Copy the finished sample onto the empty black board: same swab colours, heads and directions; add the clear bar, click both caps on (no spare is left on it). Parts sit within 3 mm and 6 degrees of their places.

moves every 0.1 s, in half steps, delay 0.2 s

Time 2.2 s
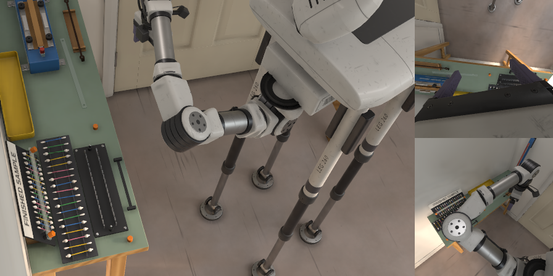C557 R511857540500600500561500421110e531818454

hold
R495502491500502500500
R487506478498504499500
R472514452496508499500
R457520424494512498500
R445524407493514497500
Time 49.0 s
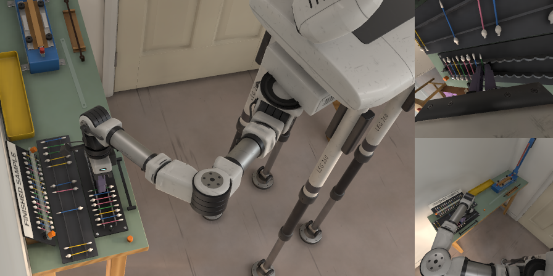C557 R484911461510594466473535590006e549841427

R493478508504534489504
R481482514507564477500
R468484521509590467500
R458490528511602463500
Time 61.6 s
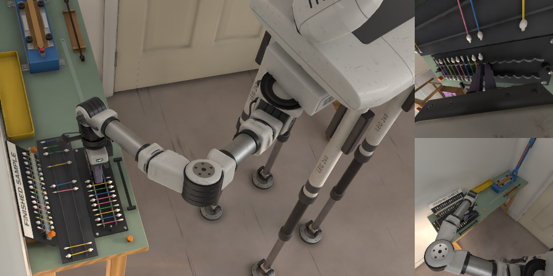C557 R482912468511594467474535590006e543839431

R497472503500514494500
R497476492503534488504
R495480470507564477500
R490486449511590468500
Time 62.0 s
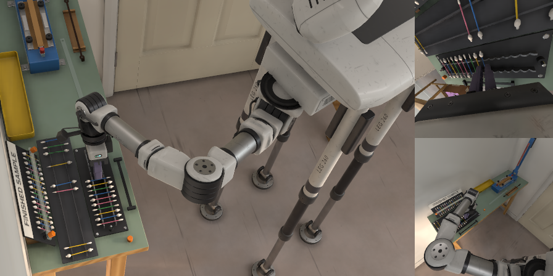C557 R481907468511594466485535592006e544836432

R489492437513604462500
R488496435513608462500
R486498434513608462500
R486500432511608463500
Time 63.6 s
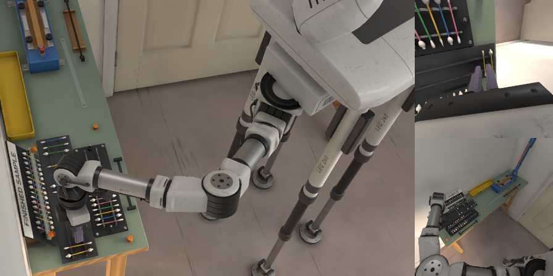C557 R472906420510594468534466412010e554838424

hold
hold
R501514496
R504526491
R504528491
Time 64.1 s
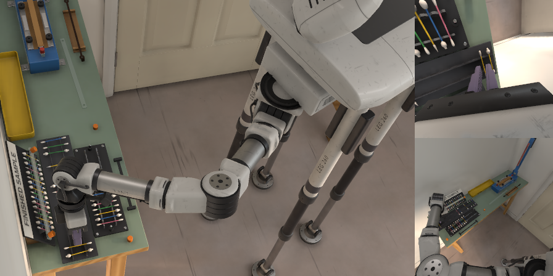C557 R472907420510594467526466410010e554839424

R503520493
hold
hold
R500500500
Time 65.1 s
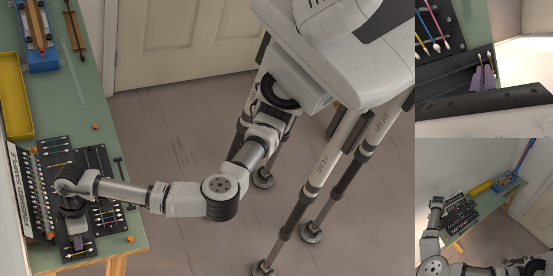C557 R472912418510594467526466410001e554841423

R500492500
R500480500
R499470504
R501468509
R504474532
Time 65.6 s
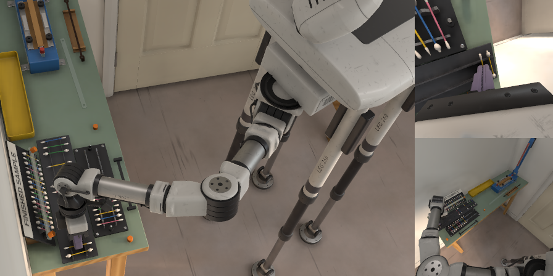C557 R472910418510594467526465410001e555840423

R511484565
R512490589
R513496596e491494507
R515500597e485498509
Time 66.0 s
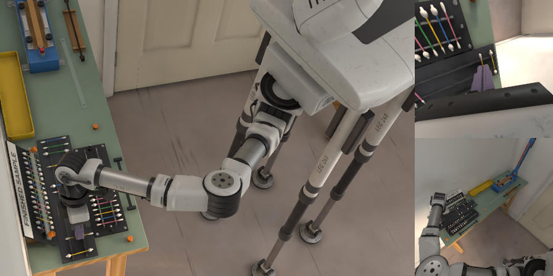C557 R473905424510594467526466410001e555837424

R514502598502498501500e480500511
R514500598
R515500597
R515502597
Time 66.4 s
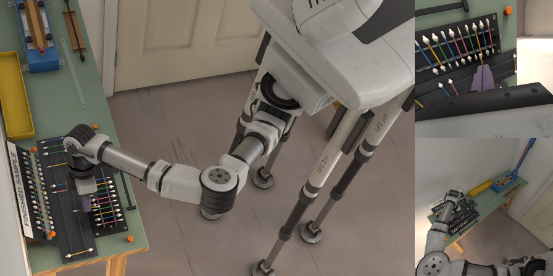C557 R477905447510594467527466410001e551836427

R512502598
R512506582
R509512553
R505514526
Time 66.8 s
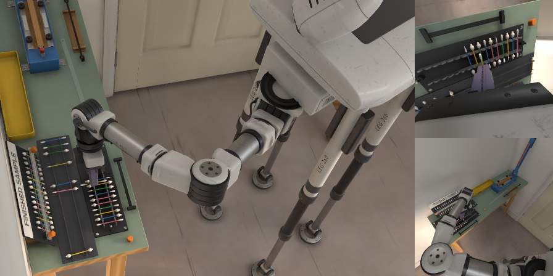C557 R480905467510594467527466410001e544835432

hold
hold
hold
R500512500
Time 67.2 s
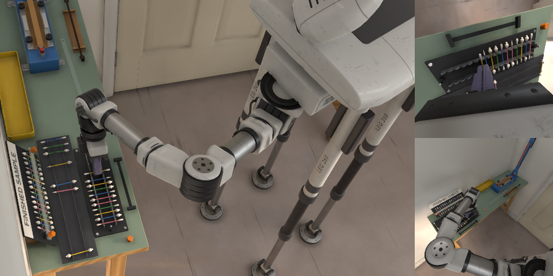C557 R481907472510594468527466410001e542836433

R502522501
R502524501
R500518500
hold
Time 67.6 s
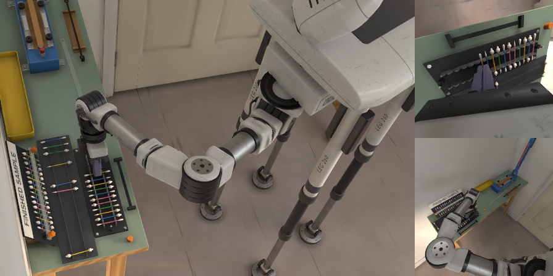C557 R481910472510594468527466410001e542838432

R500504500500500500510
R500502500500500500507
hold
hold
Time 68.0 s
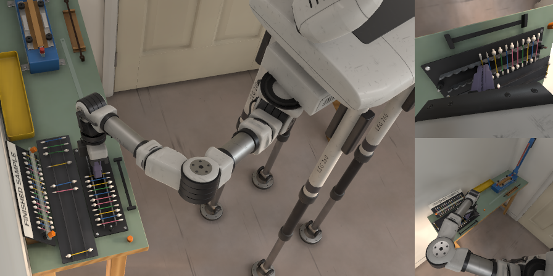C557 R481911472510594468527466410001e542839432

R500498500
R499486504
R496476509
R491470511
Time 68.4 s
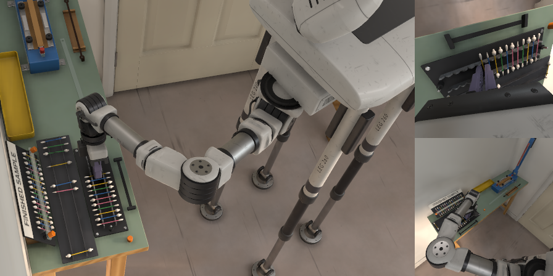C557 R481911472510594468527466410006e542838432

R482472512500500500504
R456480523
R431488537500502500500
R416496548
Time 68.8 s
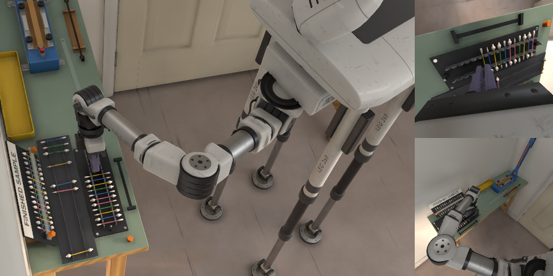C557 R476905475510594468527466410006e538836436

R413500549498502499500
R413502549498502499500
R417502544500502500500
R437510533
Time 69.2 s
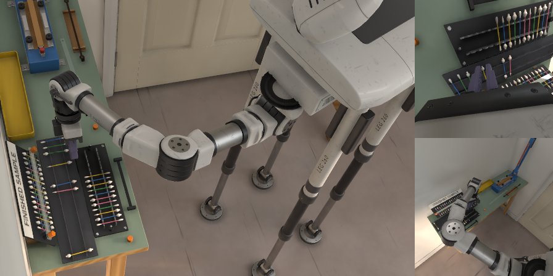C557 R461905484510594467525465410010e528838447

R463516517500502500500
R484514507
hold
hold
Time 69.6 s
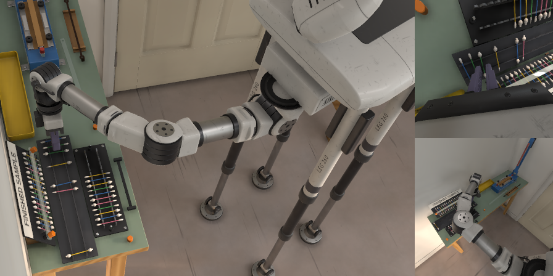C557 R450907490511594467524465409010e519842459

hold
R501514496
R504526491
R504528491
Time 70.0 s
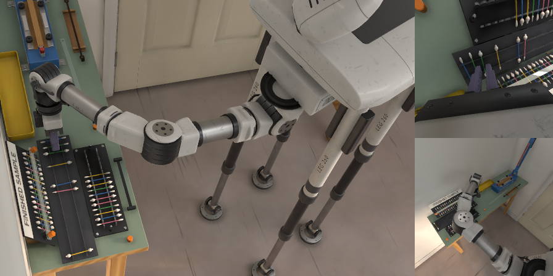C557 R450908490510594467524466409010e519842459

R501518492
R500508496
R501504498
hold
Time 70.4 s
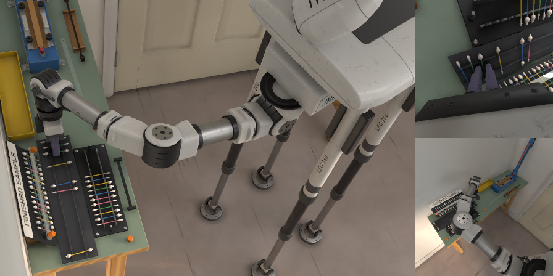C557 R450912488510594467524465409010e519844458

R500500500500500500490
hold
hold
hold
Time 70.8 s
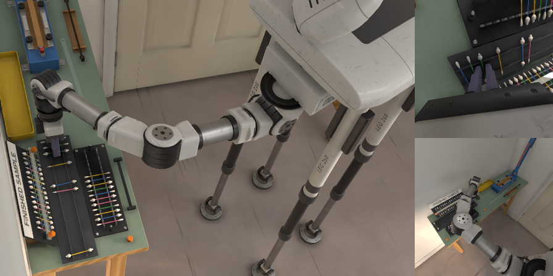C557 R451912488510594467524465409004e519844458

R500492500
R500480500
R503470499
R508470497
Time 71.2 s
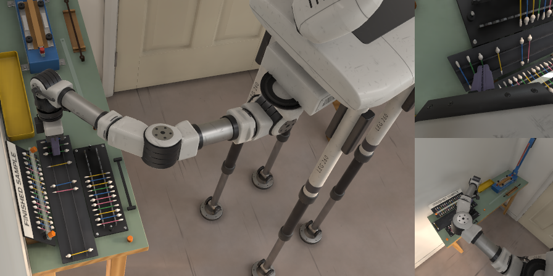C557 R451910488510594467524466409001e519844458

R527476487499498502500
R555482477
R575488468
R583494465500498500500
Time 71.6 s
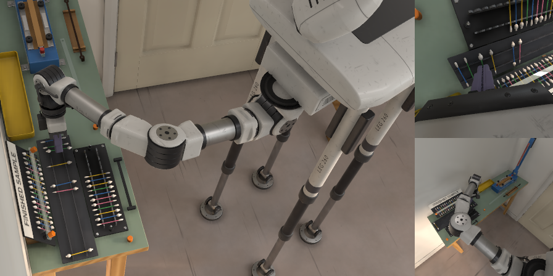C557 R456905486509594467525465410001e523839453

R584500463
R584500463
R570506470501498498500e551500449
R547514480
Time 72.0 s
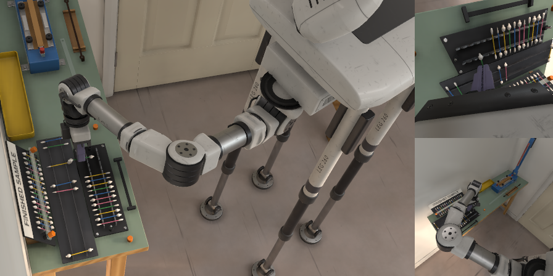C557 R473905478509594467526466410001e535836439

R523516490
hold
hold
hold
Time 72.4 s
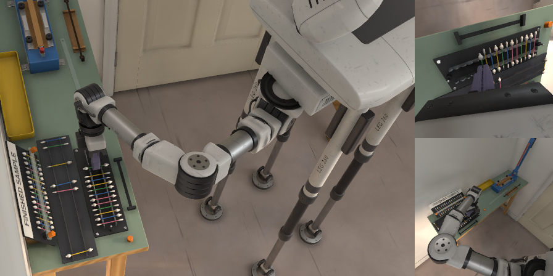C557 R479907475510594467527466410001e540837435

R500512500
R500524500
R500524500
R500516500
R500510500
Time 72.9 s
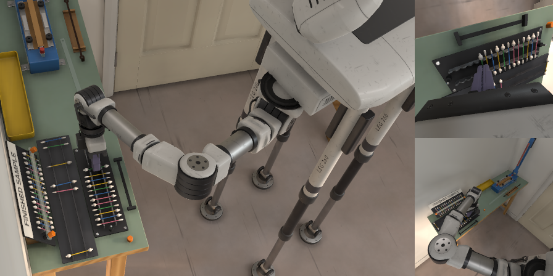C557 R479909475510594467527466410001e539838435

R500506500501500503510
R498502499501500503507
R500500500500500500500
R500500500
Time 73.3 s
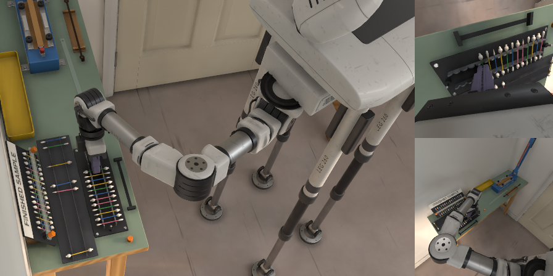C557 R479912475510594467527466410001e539839434

R500498500
R499486504
R497476507
R492470503
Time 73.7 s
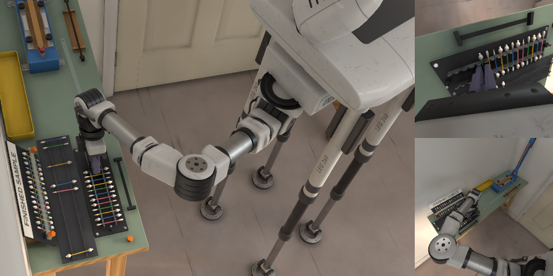C557 R479911475510594467527466410006e539839435

R483472489500500500504
R460480465500502500500
R436488446
R423496434501502498500
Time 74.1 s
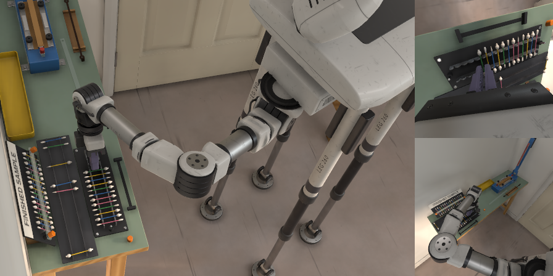C557 R477906475510594467527466410006e539836436

R424502437501504498500
R446510452
R467516474
R486514488
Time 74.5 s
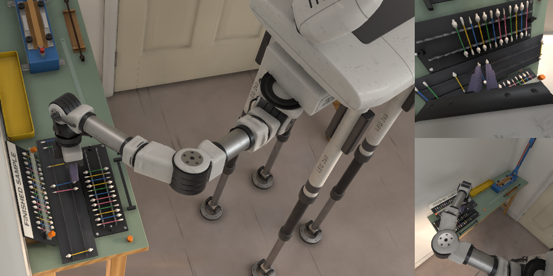C557 R464905463511594468525466409010e536838438

hold
hold
hold
R501514496
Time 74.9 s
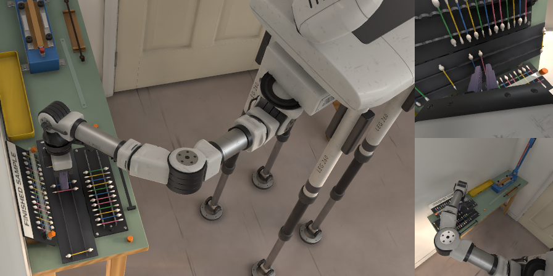C557 R459907460510594468524466409010e534840439

R504526491
R504528491
R503518493
R501510496
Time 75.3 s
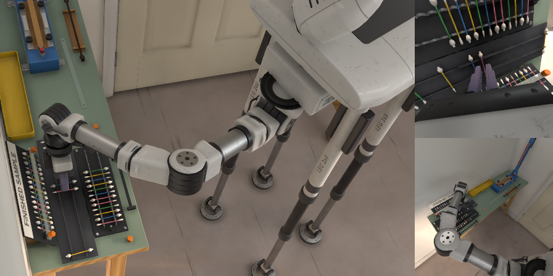C557 R460910459510594468524466409010e534842438

hold
hold
R500500500500500500490
hold
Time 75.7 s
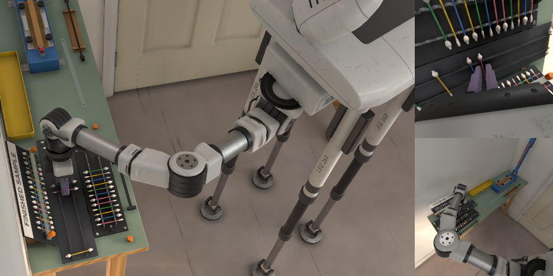C557 R460912458510594467524466409010e534843438

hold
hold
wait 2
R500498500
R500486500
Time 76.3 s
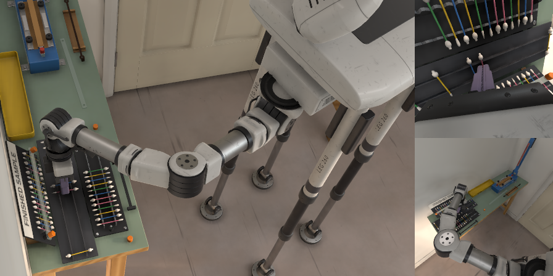C557 R460912458510594467524466409001e534843438

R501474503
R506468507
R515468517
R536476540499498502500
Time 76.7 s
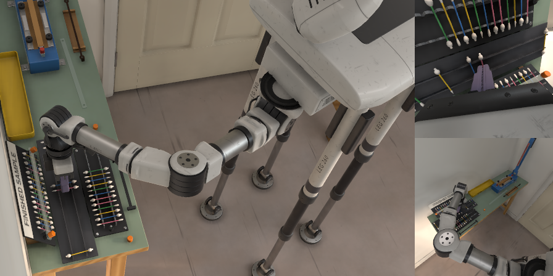C557 R460909458510594468524466409001e535841438

R558488569
R570496582500496500500
R569498580
R554508558
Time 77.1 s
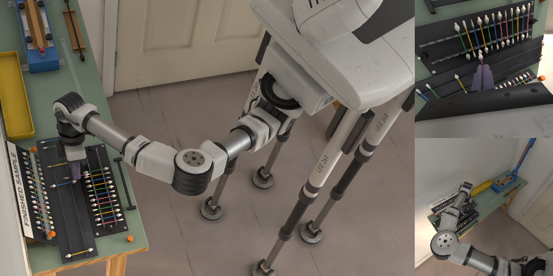C557 R469905468509594467525466409001e537837437

R533516535500498500500
R513514516
hold
hold
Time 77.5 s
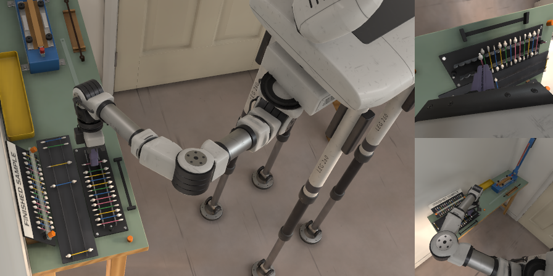C557 R478907479509594467527466410001e538836437

hold
R502512501
R502524501
R500526500
R498516499
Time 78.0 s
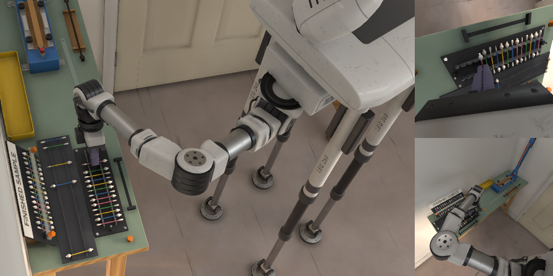C557 R478907479509594467527466410001e537837437

R500508500
R500504500500500500510
R500502500500500500507
hold
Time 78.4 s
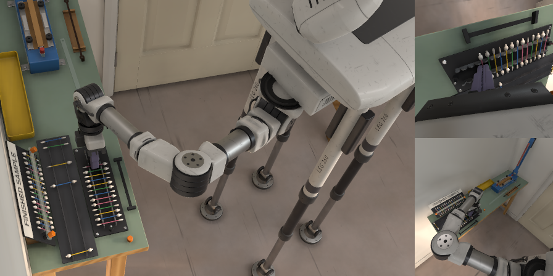C557 R478911479509594467527466410001e537839437

hold
R500498500
R499488504
R497476507
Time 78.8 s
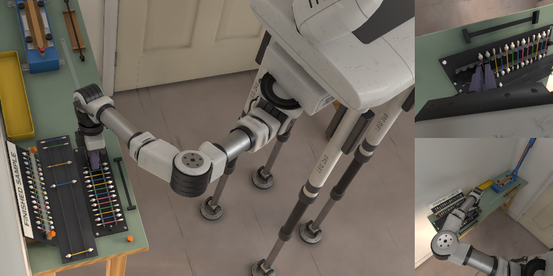C557 R478911479509594467527466410006e537839437

R492470503
R482470491500498500504
R459480468
R436490450500498500500
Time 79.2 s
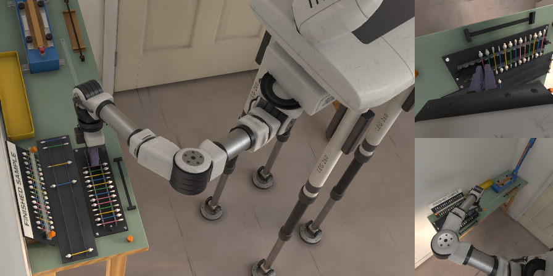C557 R477907480509594467527466410006e537836438

R423498441500498500500
R423502441499498502500
R442510457499498502500
R465516475
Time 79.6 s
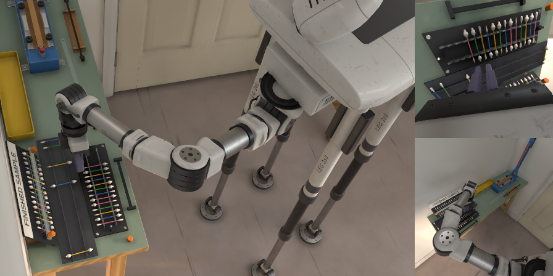C557 R466905471510594468529466410010e534837440

R485512490
hold
hold
hold
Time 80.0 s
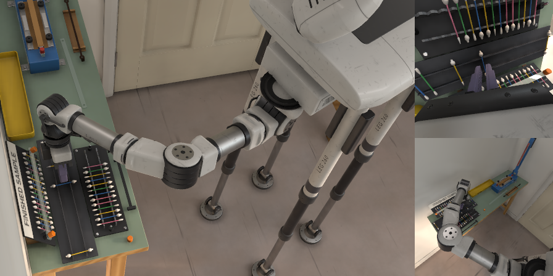C557 R458907465510594468530466411010e531840442

R502516494
R504528491
R504528491
R500518494
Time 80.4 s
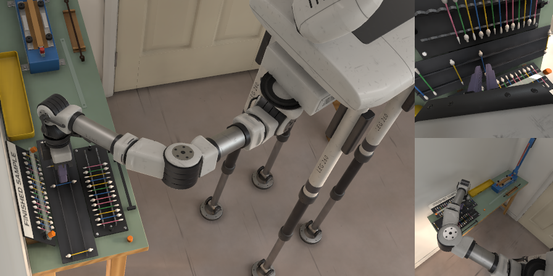C557 R458908465510594467530466411010e531840442

R501510496
hold
hold
R500500500500500500490
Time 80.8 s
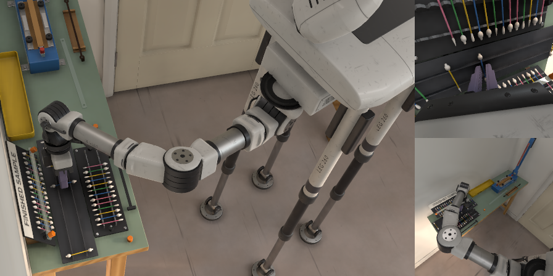C557 R458912463510594467530466411010e532842441

hold
hold
hold
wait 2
R500498500
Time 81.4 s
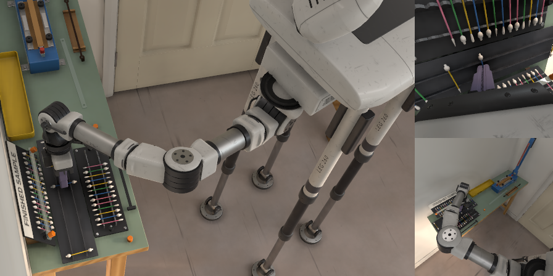C557 R458912463510594467530466411001e532842441

R500486500
R501472503
R506466507
R514470514
R536478538500502500500
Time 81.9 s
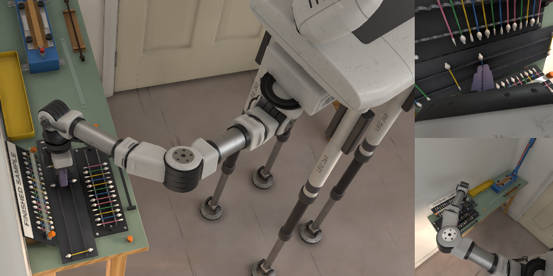C557 R458910463510594467530466411001e532841441

R559486563
R573494575501502498500e513492490
R573500575501502498500e507498494
R555510557501502498500
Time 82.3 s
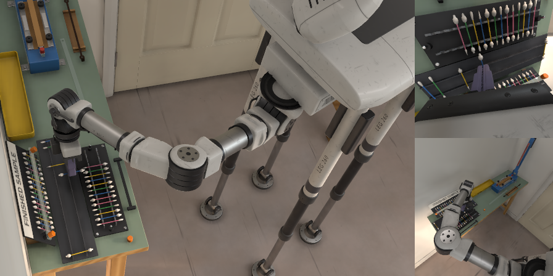C557 R465905470509594467529466411001e534837440

R531516534
R514514514
hold
hold
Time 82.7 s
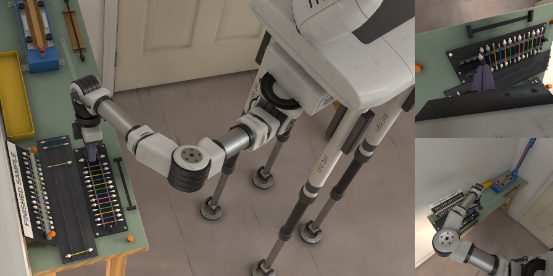C557 R477907482509594467527466410001e535837439

R500500500
R500502500
R500512500
R502522501
R502522501
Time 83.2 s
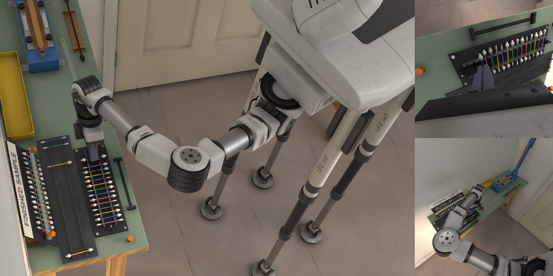C557 R477907482510594467528466410001e535838439

R500516500
R500510500
R500506500500500500510
R500502500500500500507
